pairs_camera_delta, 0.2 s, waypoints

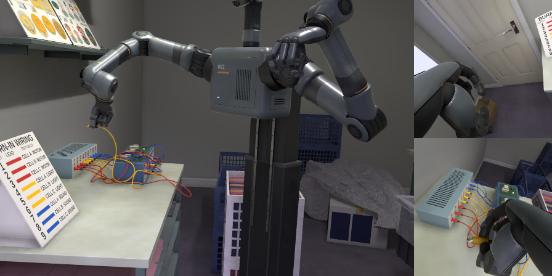R -442 -36 1690, -42 90 13, 17 -6 98, 0, tips 15 34 107, 25 54 109, 6 45 63, -14 43 57. L 190 -149 1049, -20 98 4, 79 14 59, 10, tips 18 -28 107, 26 -65 109, 6 -44 75, -13 -40 67. Base. Camera 1307, 4 -99 -16

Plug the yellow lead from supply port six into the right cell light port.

R: position x=+29 y=-32 z=+46 rotation rx=+0.3 ry=+3.8 rz=+0.0 thumb thumb_x=+4 thumb_y=+11 thumb_z=-5 index index_x=-1 index_y=-11 index_z=-7 middle middle_x=+0 middle_y=+0 middle_z=+0 ring ring_x=+0 ring_y=+0 ring_z=+0 | L: position x=+0 y=+0 z=+0 grip=+1 thumb thumb_x=+0 thumb_y=+0 thumb_z=-1 index index_x=+0 index_y=-1 index_z=+0 middle middle_x=+0 middle_y=+0 middle_z=+0 ring ring_x=+0 ring_y=-1 ring_z=+0 | base forward=+0 left=+0 turn_left=+0.0
